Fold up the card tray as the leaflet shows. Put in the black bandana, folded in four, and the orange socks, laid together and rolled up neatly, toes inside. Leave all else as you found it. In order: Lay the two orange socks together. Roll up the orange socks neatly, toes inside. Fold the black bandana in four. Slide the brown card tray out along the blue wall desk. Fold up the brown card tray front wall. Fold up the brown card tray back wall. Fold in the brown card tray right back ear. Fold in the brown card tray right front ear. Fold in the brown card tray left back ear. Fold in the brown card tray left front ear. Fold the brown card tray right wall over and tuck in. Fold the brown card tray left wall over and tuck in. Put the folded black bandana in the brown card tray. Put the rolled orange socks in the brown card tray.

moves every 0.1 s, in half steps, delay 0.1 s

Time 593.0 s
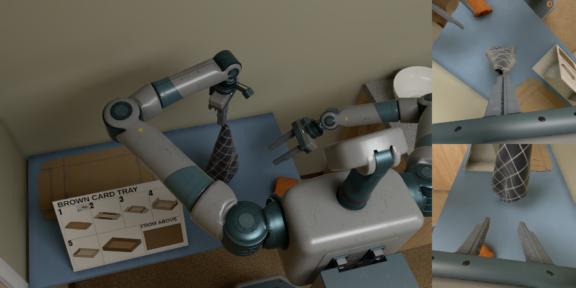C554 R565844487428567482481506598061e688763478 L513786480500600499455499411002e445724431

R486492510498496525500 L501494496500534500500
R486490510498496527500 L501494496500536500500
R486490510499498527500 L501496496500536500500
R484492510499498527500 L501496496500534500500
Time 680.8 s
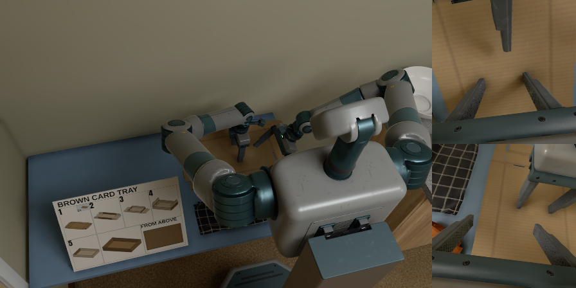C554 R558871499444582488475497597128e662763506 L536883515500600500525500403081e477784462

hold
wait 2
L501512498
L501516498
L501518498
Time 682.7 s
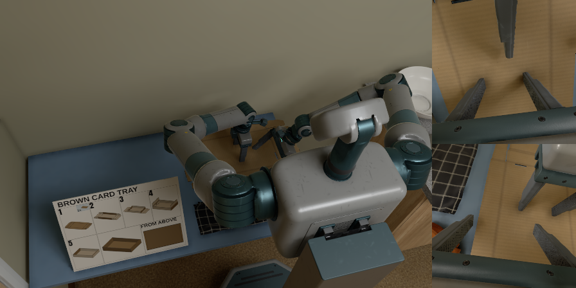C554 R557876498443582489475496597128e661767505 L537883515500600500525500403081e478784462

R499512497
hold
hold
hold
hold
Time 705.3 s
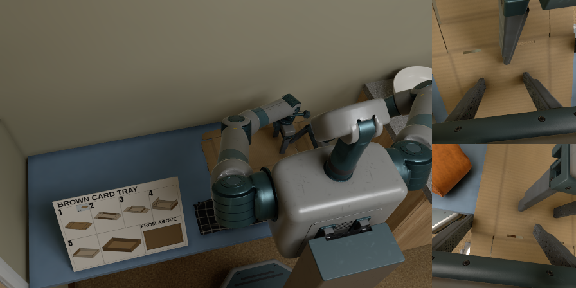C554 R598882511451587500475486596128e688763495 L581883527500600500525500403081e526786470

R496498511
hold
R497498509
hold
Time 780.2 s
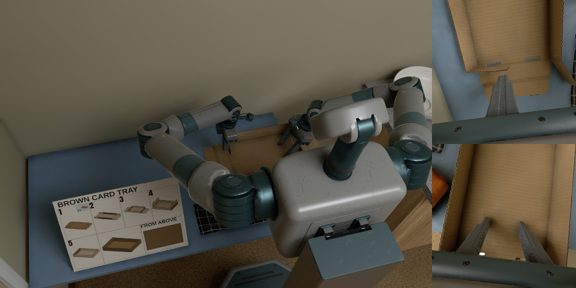C554 R584881517463592490474500597060e672767502 L521866506500600501526501403000e458779453

L507496441
L509498440
L509498440
L511500441e486502485
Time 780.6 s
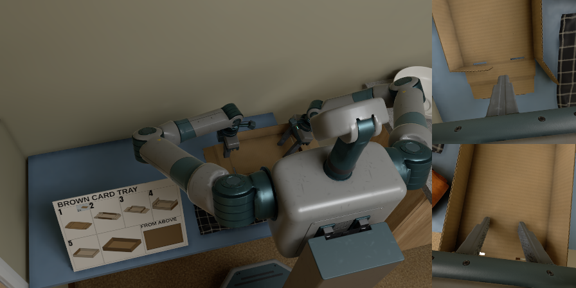C554 R584881517463592490474500597060e672767502 L522866498500600501525501403000e455779450

L513500441
L513500441
L515500442
L517500442
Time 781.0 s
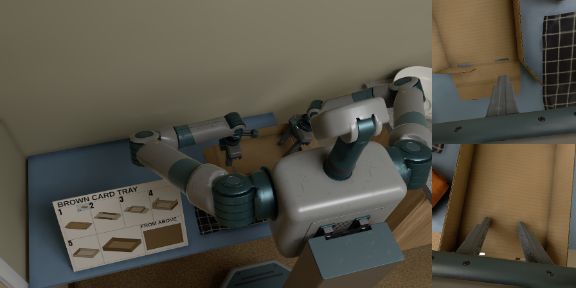C554 R584881517463592490474500597060e672767502 L525866488499600501526501403000e453780447

L519504443
L519506441
R501512496 L519508443
L521508444
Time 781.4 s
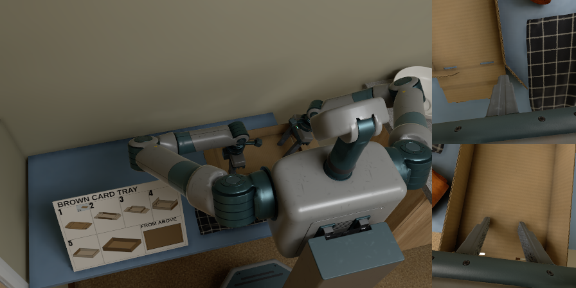C554 R584881517463592490474500597060e672767502 L528866478499600501525501403000e452783444

L522508446
L523508451
L521510454
L519508462
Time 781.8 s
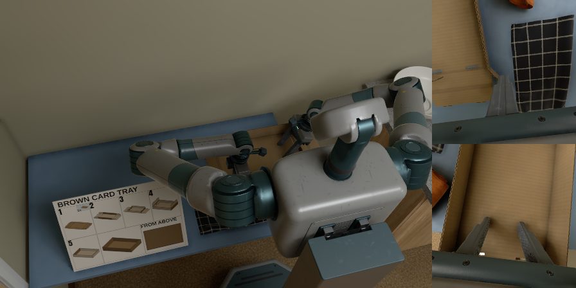C554 R584881517463592490474500597060e672767502 L532868469499600501526501403000e453787442

L516506471
L510504482
L505502491
hold
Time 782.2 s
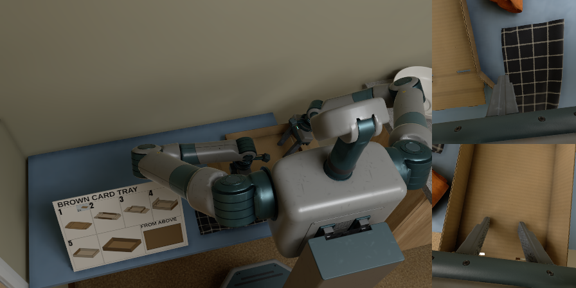C554 R584881517463592490474500597060e672767502 L534869464500600501526501403000e454790441

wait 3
L500504500
L500510500
L503518499
L502524501
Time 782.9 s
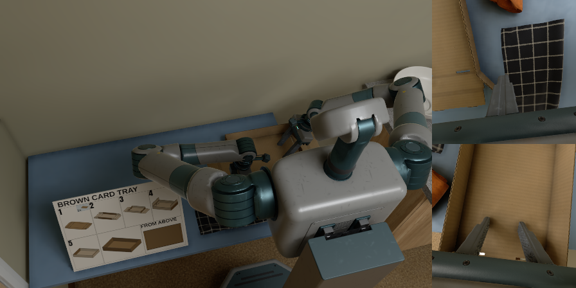C554 R584881517463592490474500597060e672767502 L534870464499600500526500403000e454790441

L499528502498500499500
L496530505
L489524509
L483518513
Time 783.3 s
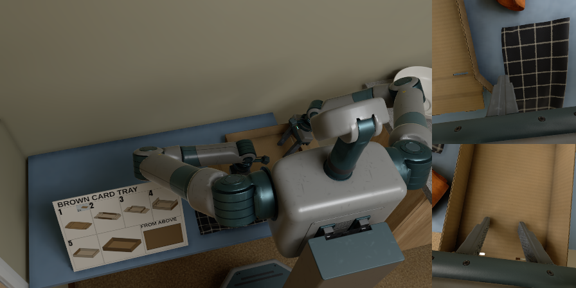C554 R584881517463592490474500597060e672767502 L534875465500600500526500403000e455792440

L475510519
L472504520
L472500520
L472500520
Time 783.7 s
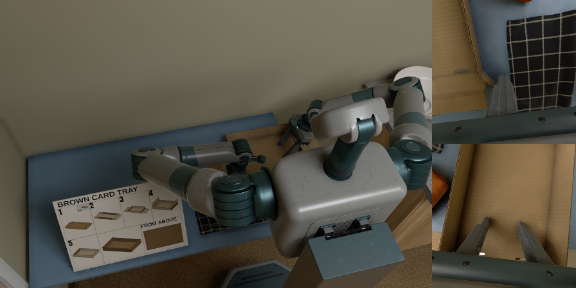C554 R584881517463592490474500597060e672767502 L531877468500600499526499403000e454791439

L474500523
L473500525e486482504
L479498527
L484498529
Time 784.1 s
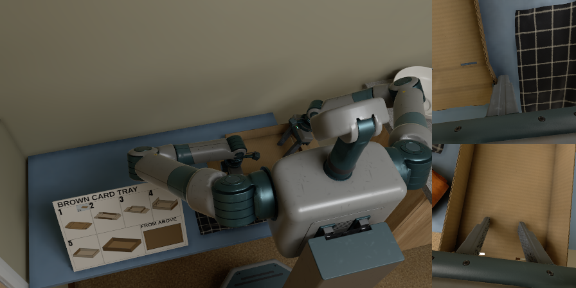C554 R584881517463592490474500597060e672767502 L525877472500600499526499403000e451788439

L489500528
L489500528
L492500525
L494500519
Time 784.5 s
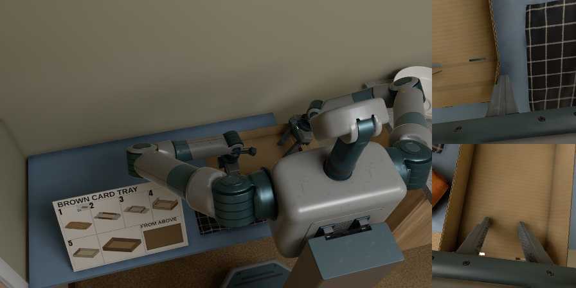C554 R584881517463592490474500597060e672767502 L523877476500600499526499403000e451787440

hold
L499500504
hold
hold
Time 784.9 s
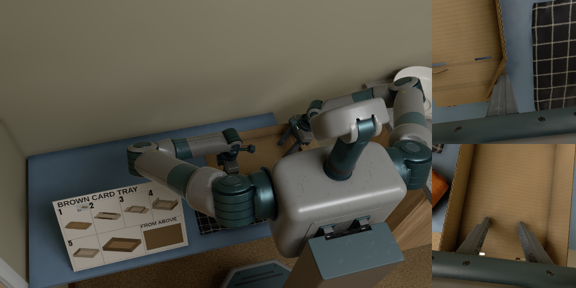C554 R584881517463592490474500597060e672767502 L523877479500600499526499403000e451786441

hold
L500500506
L500500513
L501500521
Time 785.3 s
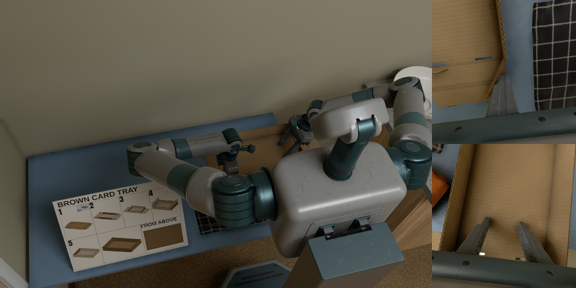C554 R584881517463592490474500597060e672767502 L522877479500600499526500403000e451786441

L504500527
L509500530
L514500534
L520500534
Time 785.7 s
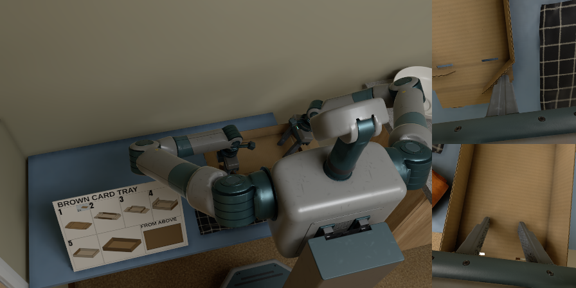C554 R584881517463592490475500597060e672767502 L523878483500600499526499403000e453786443

L523500531
L529498528
L532498525
L533498521
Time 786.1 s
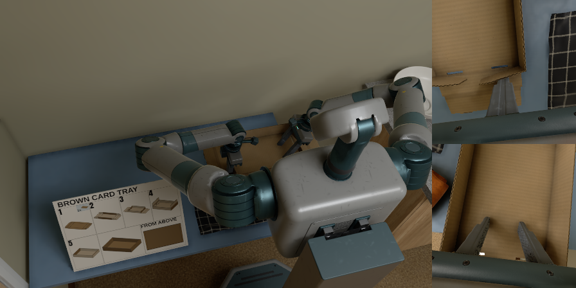C554 R584881517463592490475500597060e672767502 L527878489500600499526499403000e458787447

L537498516
L538498513
L541498509
L539500502
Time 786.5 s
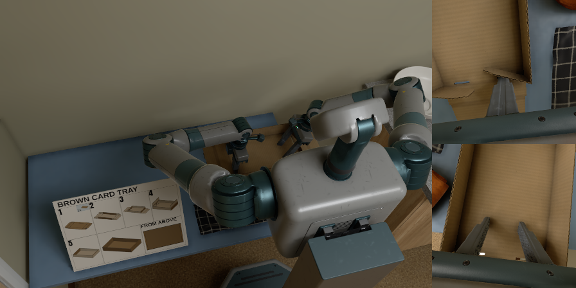C554 R584881517463592490475500597060e672767502 L534878493500600499526499403000e464788451

L539500496
L537500491
L538498487e522504511
L533498482e518504508
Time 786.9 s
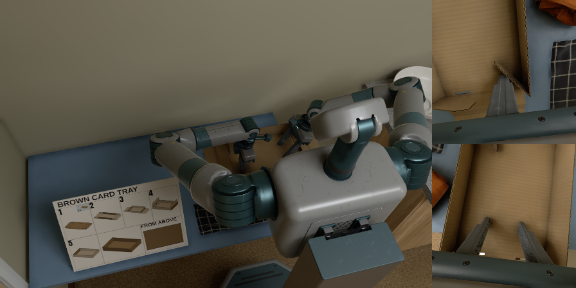C554 R584881517463592490475500597060e672767502 L540878492500600499526500403000e469790453

L526498479e513504504
L520500479
L513500481
L507500485
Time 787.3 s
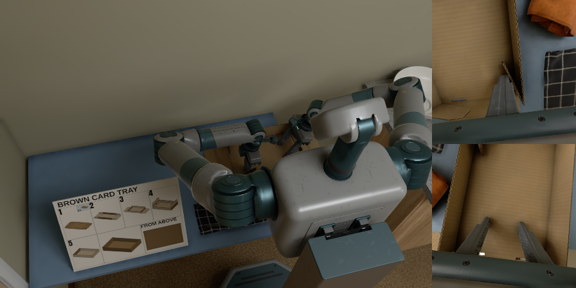C554 R584881517463592490475500597060e672767502 L545878490500600500525500403000e471790454

hold
hold
hold
L496500505
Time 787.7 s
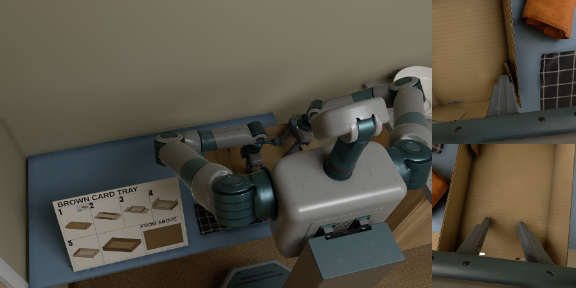C554 R584881517463592490475500597060e672767502 L546878488500600500526500403000e471791454

L494500513
L491498522
L490498530
L490498537
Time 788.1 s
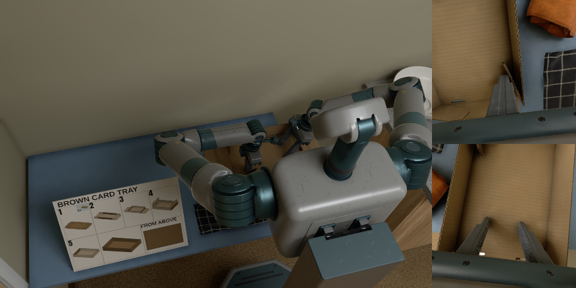C554 R584881517463592490475500597060e672767502 L544878491500600499526499403000e471790454

L491500541
L492498544
L494498544
L500498544
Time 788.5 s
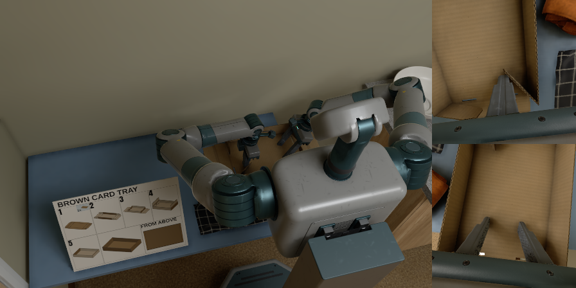C554 R584881517463592490475500597060e672767502 L543878498500600499526499403000e472789456

L507500542
L517500537
L525500532
L534500526
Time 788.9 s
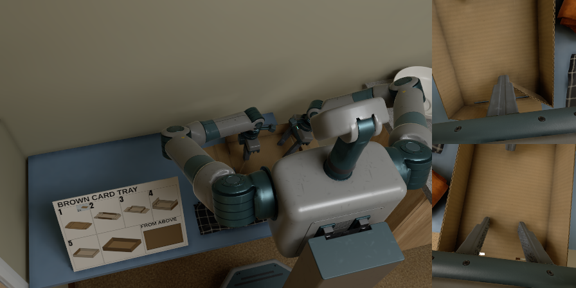C554 R584881517463592490475500597060e672767502 L545878506500600499525499403000e478788460

L537502521
L539504517
L536504512
L528504509
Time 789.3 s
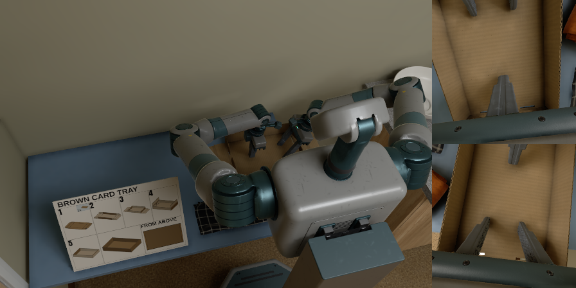C554 R584881517463592490475500597060e672767502 L551879509500600499526499403000e483788462

L523502506
hold
hold
hold
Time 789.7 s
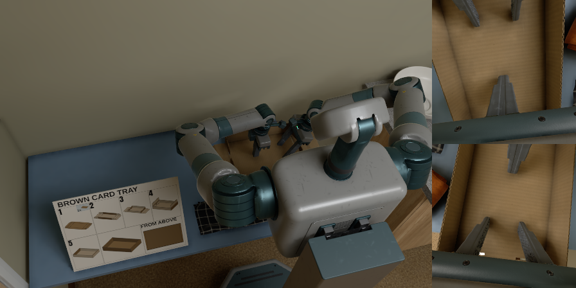C554 R584881517463592490475500597060e672767502 L555879510500600499526500403000e488789463

L501498498
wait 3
L500502500501502498540
L500504500501502498540
L501508498500500500540
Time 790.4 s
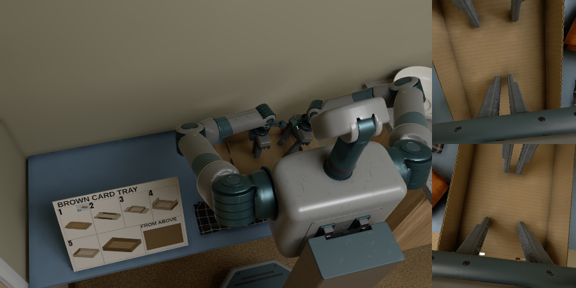C554 R584881517463592490475500597060e672767502 L555879510500600500525500403041e488789463

L503510499500500500530
L504512499
L504512501e511500504
L504510501
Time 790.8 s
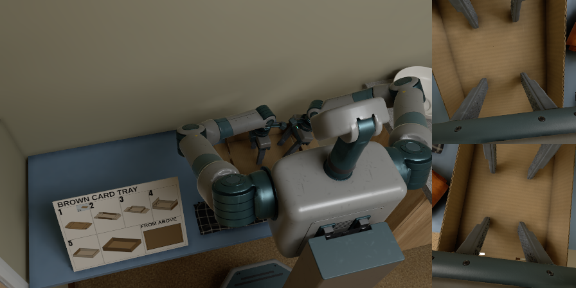C554 R584881517463592490475500597060e672767502 L556882510500600499525499403071e489790463

L502506501
hold
hold
hold
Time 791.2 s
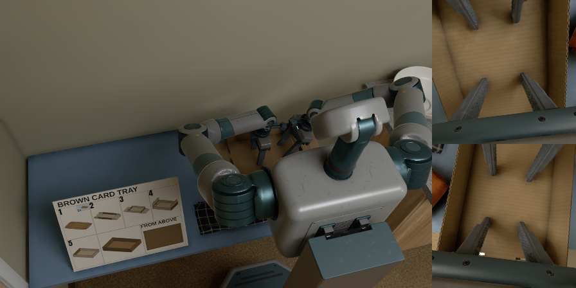C554 R584881517463592490475500597060e672767502 L556882510500600500525500403071e490790463

L499500497
L499506497
L499510497
L498516499
L499518497
hold
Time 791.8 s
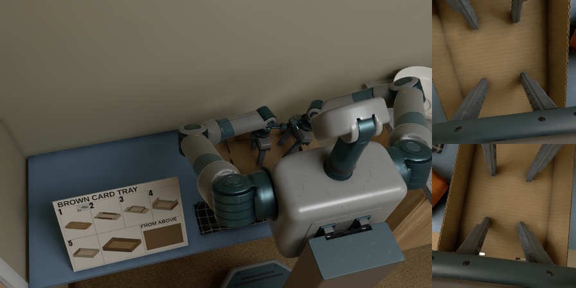C554 R584881517463592490475500597060e672767502 L556883510500600500525500403070e490790463

R501514496
hold
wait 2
R503494497
R508486496501500498500
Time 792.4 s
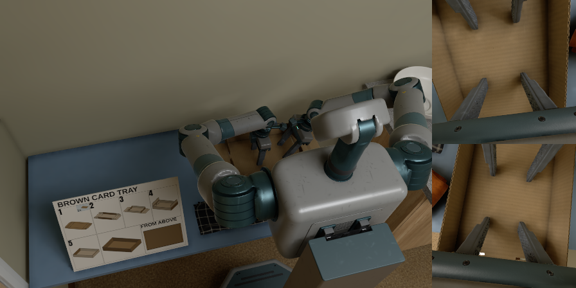C554 R584881517463592490475500597060e672767502 L556883510500600500525500403070e490790463

R510476495
R509468497 L499516497
R508474496501502498500
L499514497
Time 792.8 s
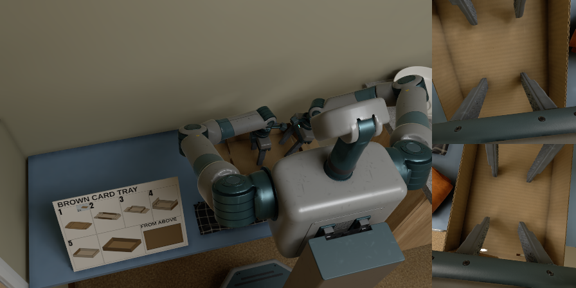C554 R586877517464593491475500597060e675764502 L556883510500600500525500403070e490790463

hold
R498498499 L499516497
hold
R498496499500498500484
R500488500
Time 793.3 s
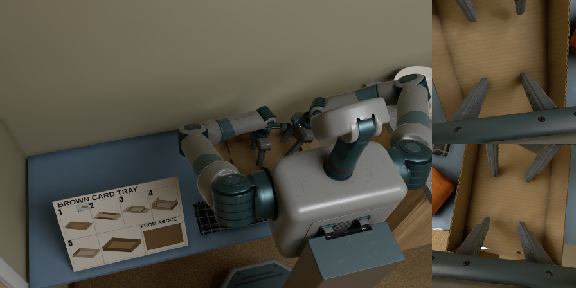C554 R586877517464593491475500597060e675763502 L556883510500600500525500403070e490790463

R501478503
R505464504
R509454505497502501500
R515450505496506501500
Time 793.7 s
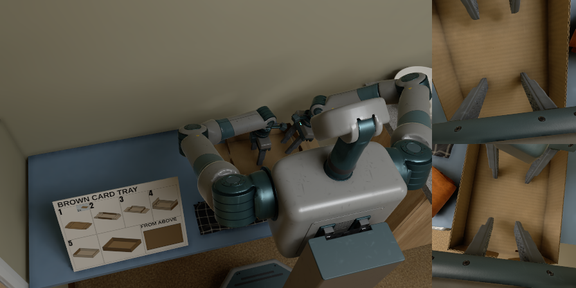C554 R586874517464593491475500597044e676761502 L556883510500600500525500403070e490790463

R521450507494512500500
R523458506490522499500
R527464507487532496500e525474494
R529472508485538495500e523478493
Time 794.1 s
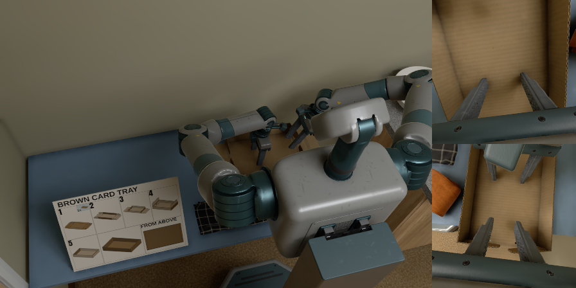C554 R590865518464593490481503598044e681757501 L556883510500600500525500403070e490790463

R534476507485538495500e524482491
R536480506484538497500e527486488
R537484508484538497500
R539490509484540497500
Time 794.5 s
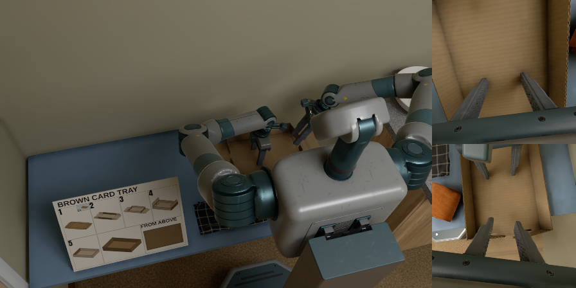C554 R596860520464593490507513599044e688752498 L556883510500600500525500403070e490790463

R539494509484540497500
R543498510484540497500
R546500509484538497500
R549502510484538497500
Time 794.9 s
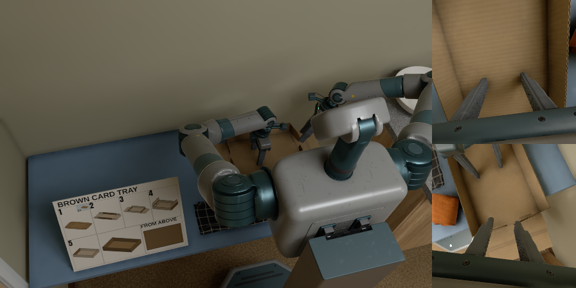C554 R603859522463592490530522593044e693751495 L556883510500600500525500403070e490790463

R551504511484538497500
R554504514484538497500
R554506514484538497500
R555506512484538499500
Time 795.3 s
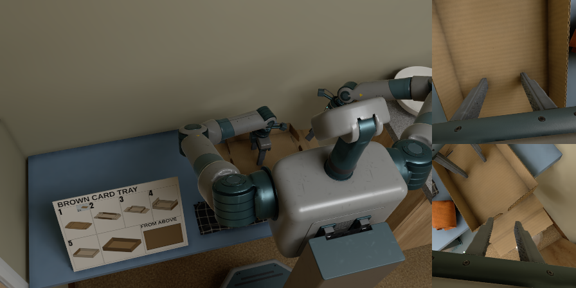C554 R611860524462592490548529583044e697751493 L556883510500600500525500403070e490790463

R553508511484538499500e520498485
R549510510484538499500e517500487
R545512511484538497500
R547518511484538497500
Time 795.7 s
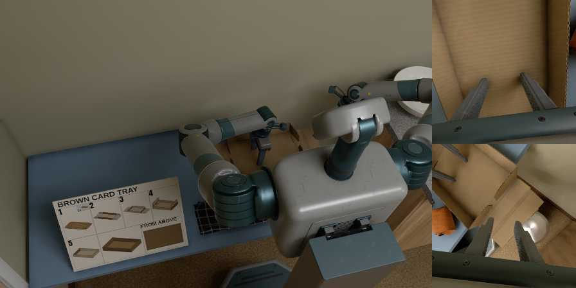C554 R621862526461591489566536566044e701751489 L556883510500600500525500403070e490790463

R549528510484536497500
R549538510486532498500
R543548510486530498500
R537556508488528498500
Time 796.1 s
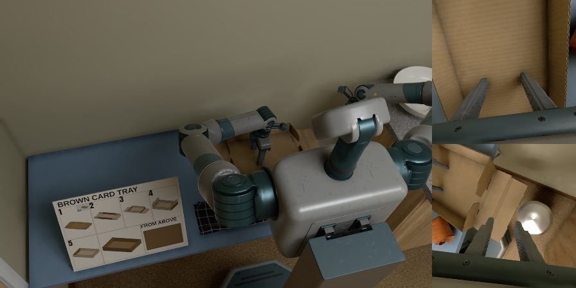C554 R630867528460591489580541544044e704754486 L556883510500600500525500403070e490790463

R531558508488526498500
R528558505491522497500
R522552505492520497500
R516544503494516498500
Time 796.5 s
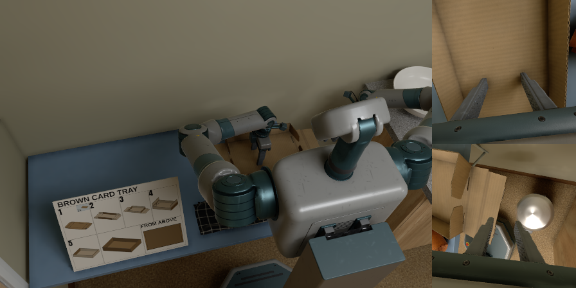C554 R636877530459591489586542529044e702761486 L556883510500600500525500403070e490790463

R509534503496512499500
R506522500
hold
hold
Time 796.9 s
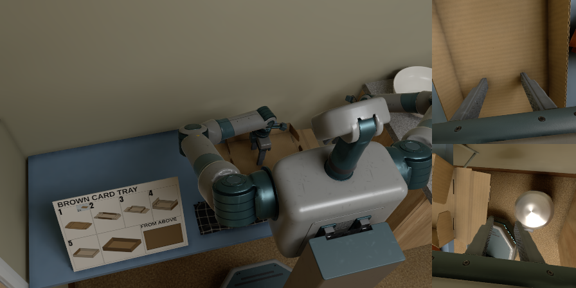C554 R638883530459590489588543522044e701764486 L556883510500600500525500403070e490790463

hold
R497508503
R492518506
R485526506
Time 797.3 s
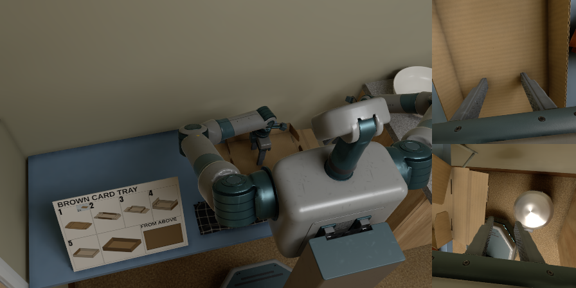C554 R638884531459591489588542522044e700765486 L556883510500600500525500403070e490790463

R482528503
R479524499
R476520496
R480512498
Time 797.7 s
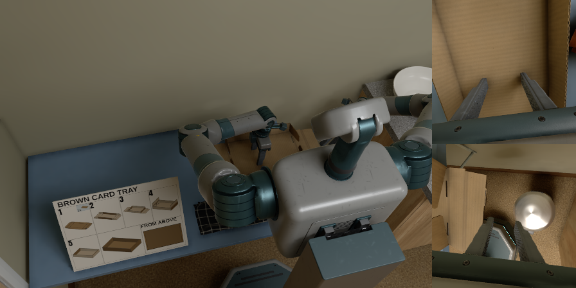C554 R635889531459590489588543522044e697768487 L556883510500600500525500403070e490790463

hold
hold
hold
R495498496
R491496497
